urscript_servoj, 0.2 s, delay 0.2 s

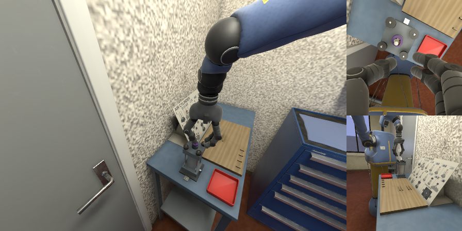R joints 138 23 -114 131 -59 30 -73, 523 -23 256, 1 0 -100, 1 -100 0, 28, tips 0 -26 177, 15 25 178, -15 24 178. Torso joints 635. Base. Camera 142 14 620, 82 17 -55, 20 -98 0
servoj([2.4128, 0.3985, -1.9892, 2.2851, -1.0219, 0.5282, -1.2778])
rq_move(207)
set_thumb([0.000, -0.026, 0.177])
set_index([0.015, 0.025, 0.178])
set_middle([-0.015, 0.024, 0.178])
set_torso([0.635])
set_base([0.000, 0.000, 0.0000])

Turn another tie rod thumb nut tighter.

servoj([2.3836, 0.3789, -2.0178, 2.3114, -0.9871, 0.4715, -1.7711])
set_thumb([0.000, -0.027, 0.177])
set_base([0.000, 0.000, -0.0004])
